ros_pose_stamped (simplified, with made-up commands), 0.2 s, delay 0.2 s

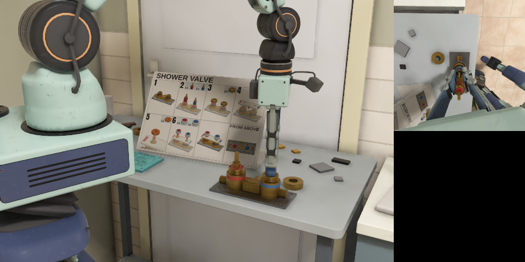R 441 -75 101, 0 0 -100, -76 -65 0, 18. Base. Camera -193 -702 450, 54 78 -31, 82 -57 -1
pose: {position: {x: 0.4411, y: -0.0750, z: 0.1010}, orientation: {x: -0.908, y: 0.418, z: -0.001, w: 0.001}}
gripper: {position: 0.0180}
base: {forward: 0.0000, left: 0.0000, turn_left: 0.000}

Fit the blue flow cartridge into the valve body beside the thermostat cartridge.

pose: {position: {x: 0.4386, y: -0.0740, z: 0.0749}, orientation: {x: -0.907, y: 0.422, z: 0.005, w: -0.001}}
gripper: {position: 0.0005}
base: {forward: -0.0001, left: 0.0000, turn_left: 0.000}
